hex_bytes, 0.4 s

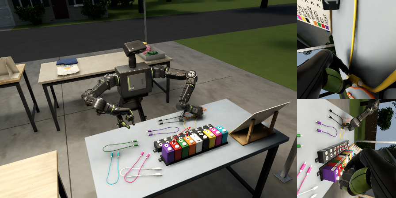R -134 711 964, 54 72 -44, 64 0 77, 12, tips 15 28 124, 15 66 125, 7 43 74, -10 40 66, -22 39 59. L 384 923 1368, 42 60 68, -85 0 52, 1, tips 15 -34 124, 16 -58 126, 7 -44 67, -10 -40 59, -21 -40 54. Base. Camera 935, -2 49 87, 100 4 0

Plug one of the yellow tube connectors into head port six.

800800800800800800E158008008008008008008008008008008008008008008007A38037BB800800800FFB8008008008008008008017F17E37F57EC7EE7FC7F27EB800800800
